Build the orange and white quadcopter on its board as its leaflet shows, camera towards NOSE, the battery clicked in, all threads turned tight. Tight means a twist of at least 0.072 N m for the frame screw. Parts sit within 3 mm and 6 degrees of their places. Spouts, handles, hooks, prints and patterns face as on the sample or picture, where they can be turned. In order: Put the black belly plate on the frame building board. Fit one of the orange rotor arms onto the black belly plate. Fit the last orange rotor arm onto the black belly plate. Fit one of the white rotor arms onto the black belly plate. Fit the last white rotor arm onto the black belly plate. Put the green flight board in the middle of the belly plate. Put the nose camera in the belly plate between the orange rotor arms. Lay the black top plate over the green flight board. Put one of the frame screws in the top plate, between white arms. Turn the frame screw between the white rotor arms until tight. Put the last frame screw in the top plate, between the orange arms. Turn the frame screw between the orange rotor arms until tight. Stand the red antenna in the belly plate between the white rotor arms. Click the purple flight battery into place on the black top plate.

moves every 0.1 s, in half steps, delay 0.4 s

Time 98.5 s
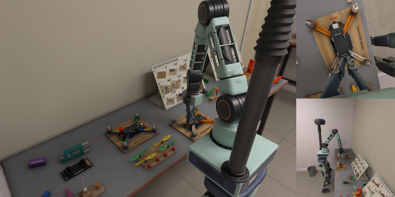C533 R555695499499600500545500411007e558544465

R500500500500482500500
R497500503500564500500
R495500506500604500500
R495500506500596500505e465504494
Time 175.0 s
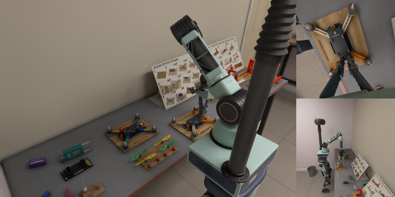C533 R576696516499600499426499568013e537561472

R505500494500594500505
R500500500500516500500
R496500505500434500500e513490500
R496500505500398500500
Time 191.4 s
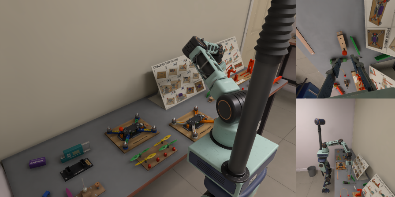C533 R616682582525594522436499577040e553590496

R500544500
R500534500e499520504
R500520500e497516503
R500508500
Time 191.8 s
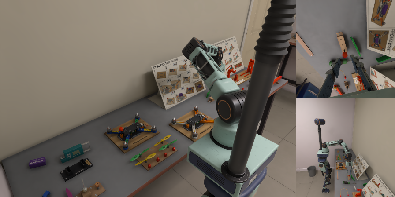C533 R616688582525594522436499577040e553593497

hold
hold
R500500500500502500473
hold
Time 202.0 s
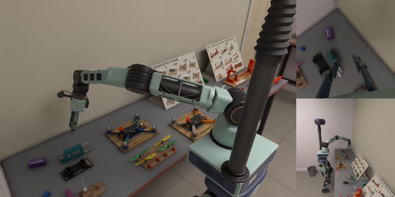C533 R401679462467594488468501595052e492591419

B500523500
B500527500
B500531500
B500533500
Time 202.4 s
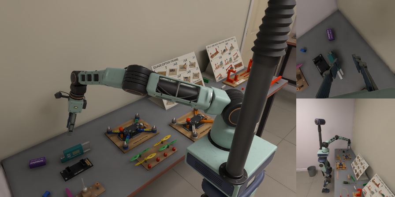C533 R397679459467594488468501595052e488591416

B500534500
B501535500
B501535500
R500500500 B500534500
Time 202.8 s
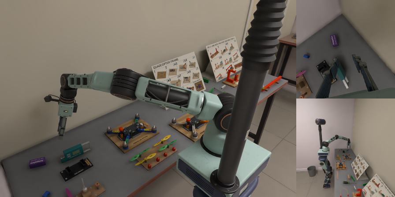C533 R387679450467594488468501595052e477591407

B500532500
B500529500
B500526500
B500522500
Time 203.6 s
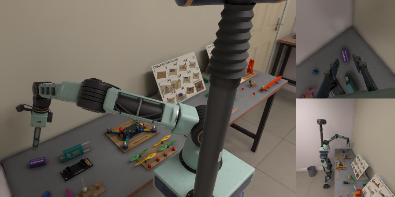C533 R366679433467594488468501595052e456590390

hold
hold
hold
hold
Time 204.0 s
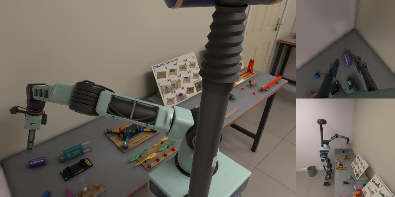C533 R363679430467594488468501595052e454590387

R502514501
R502530501
R502552501
R502568501
R502576501
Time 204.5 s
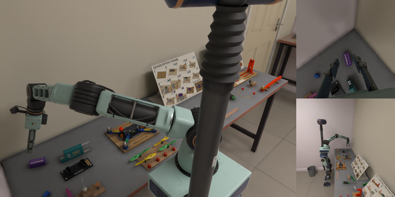C533 R363679431467594488468501595052e454591388

R500574500
R500556500
R500536500
R500522500e497516500
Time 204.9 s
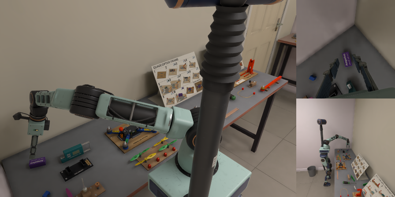C533 R364691431467594488468501595052e452598389

R500516500e498514496
hold
hold
hold
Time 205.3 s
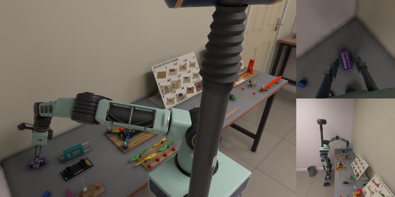C533 R364702431467594488468501595052e451603391

R500500500500500500470
hold
hold
hold
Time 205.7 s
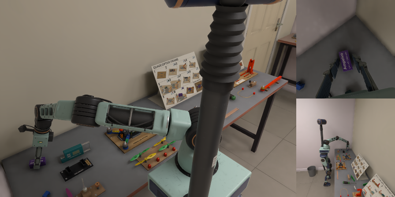C533 R364704431467594488468501595052e451604390

hold
hold
hold
hold
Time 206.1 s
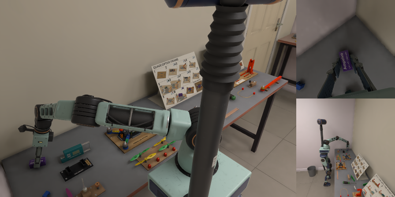C533 R364704431467594488468501595033e451604390

hold
hold
R500484500
R503466500
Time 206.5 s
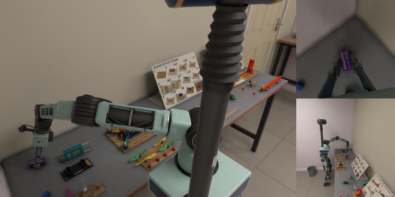C533 R364704431467594488468501595033e451604390

R507436501502498501500
R518416507504494498500
R545406518510488498500
R573412528516482500500e525410461
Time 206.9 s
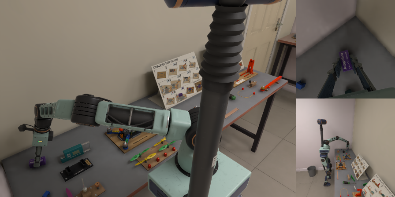C533 R364700431467594488468501595033e451602390

R598436533520474498500
R611460539525466495500
R618482543529456493500
R618494543532450493500e533440483
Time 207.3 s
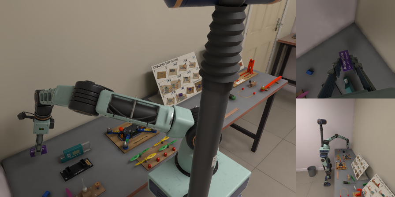C533 R373682435467594492460494592033e456584384

R615500540533444492500
R611500539533442489500
R608502539532440487500
R608500539532440487500e540452518
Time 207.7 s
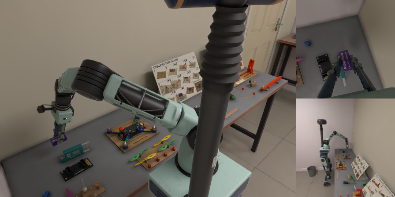C533 R398677444469595503434477572033e464568379

R605500537529440488500e542456525
R607500538527440484500
R607500538524440481500
R605500537521438478500
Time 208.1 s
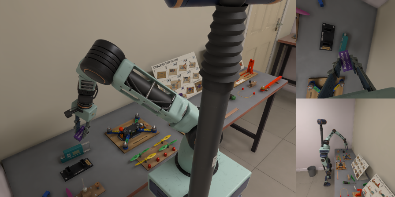C533 R421677453471595514409468528033e473556382

R608500537519438477500
R608500537518438479500e546472544
R607500538517438477500
R608500537514438475500
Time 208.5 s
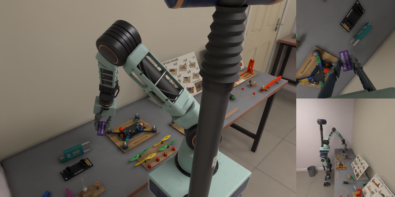C533 R444677462475595520405479479033e483546391

R608500537512438473500
R605498537512438473500
R606500535509438474500e531494534
R608500537506438471500e524500533
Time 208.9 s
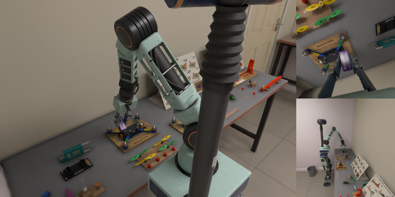C533 R468677471480595522424499435033e494541402

R608500537505438470500e521502534
R605500537503440469500e518504531
R604500535502442467500e515506531
R605500537500440466500e515508531
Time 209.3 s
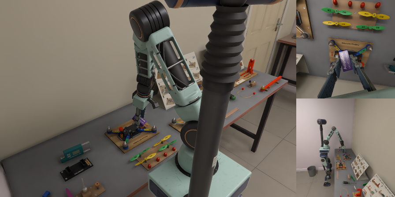C533 R492677479488597522463517408033e502539411

R610498538499442467500e517510533
R615498540497444466500
R620500541496450468500
R618502540495458469500
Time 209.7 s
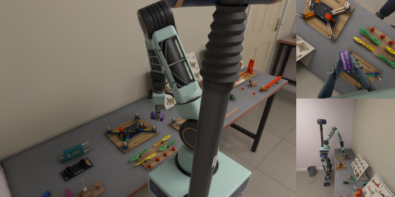C533 R515677488502598522513521403033e506540418

R620508541494468474500
R615516540494476479500e526530556
R599532534496484486500
R579544528498490490500
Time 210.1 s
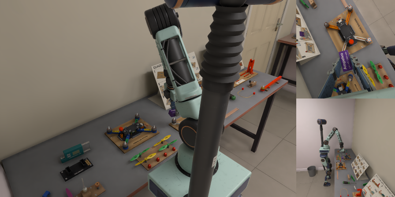C533 R541677498516596522552511415033e511543428

R545546515
R515540504
R500522500
hold
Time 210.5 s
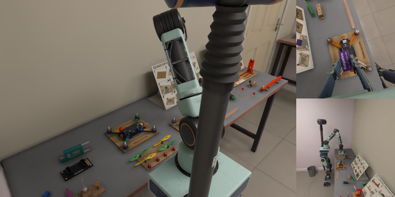C533 R563684506525595521564501423033e519551441

hold
hold
R500504497
R500506497500498500500
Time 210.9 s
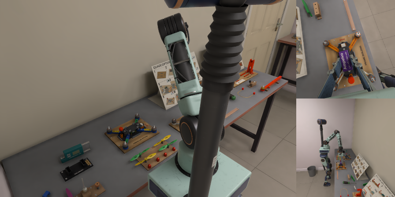C533 R565689507525594522564501423033e521554445

R501506498
R501504498
R500506500
R498506499
R500506500
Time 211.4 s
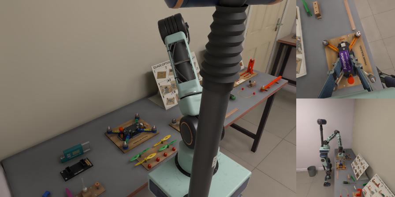C533 R565690507525594522565501424033e521554445

R500506500
hold
hold
R500502500
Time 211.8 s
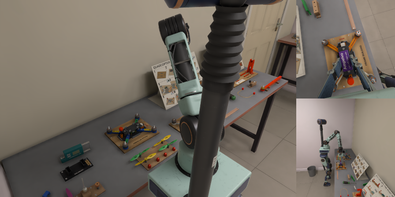C533 R565692506525594522565501424033e522555446

R500498500
R502496501
R502498501
R500502500
R500504500
R500502500
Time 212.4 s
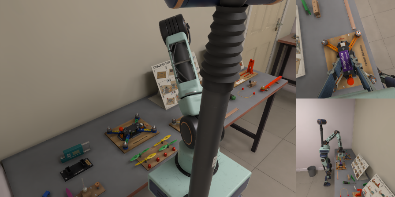C533 R565692507525594522565501424033e522555446

hold
R500500500
hold
hold
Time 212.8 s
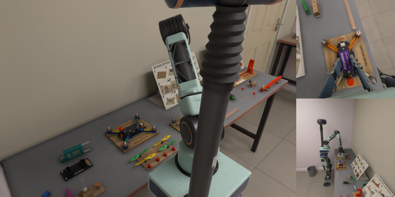C533 R565692507525594522565501424033e522556446

R500502500
R500508500
R500510500
R498512499
R500516500
R500520500
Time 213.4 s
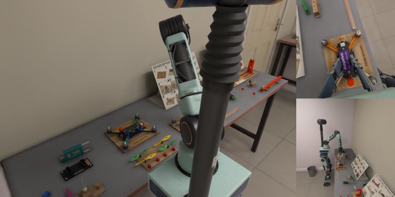C533 R565693507525594522565501424033e522556447

hold
hold
R500514500
R500508500
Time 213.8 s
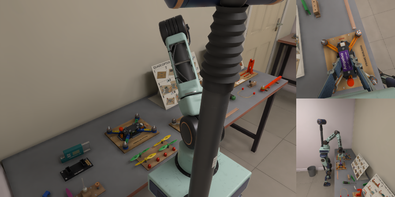C533 R565693507525594523565501424033e522556447

R500504500
R500500500500500500511
hold
hold
hold
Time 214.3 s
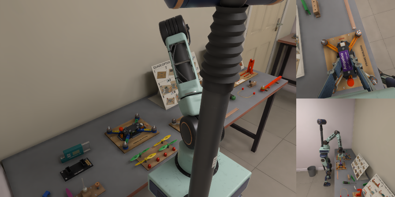C533 R565693507525594522565501424033e522556447

R500498500
R500482500
R500462500500500500540
R498434499500500500540
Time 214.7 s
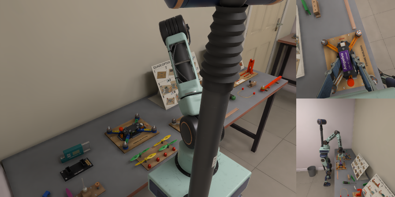C533 R565693507525594522565501424044e522556447

R498412499499500502540e487456447
R500400500499500502538e487454442
R500404500500500500500
R500428500
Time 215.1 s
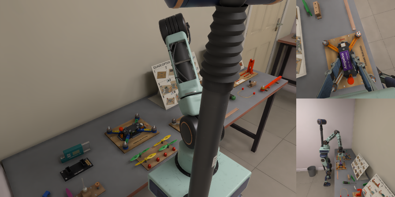C533 R565687507525594522565501424047e521551442

R502452501
R502478501
hold
hold
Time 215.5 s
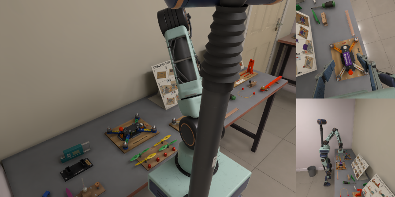C533 R565666506524594523565502424089e520542430

hold
hold
hold
hold
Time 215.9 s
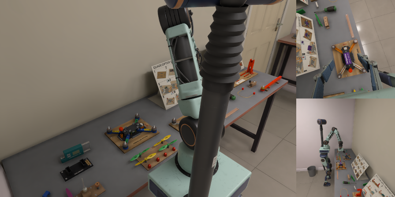C533 R565662507524594522565501424089e520541428

hold
hold
hold
hold
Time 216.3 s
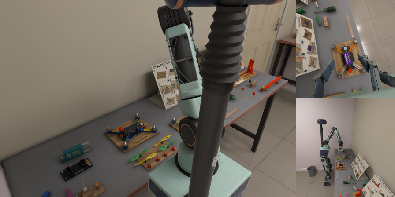C533 R565662507525594522565501424089e520541428

hold
hold
hold
hold
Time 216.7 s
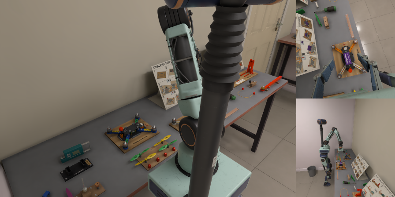C533 R565662507525594522565501424089e520541428

done
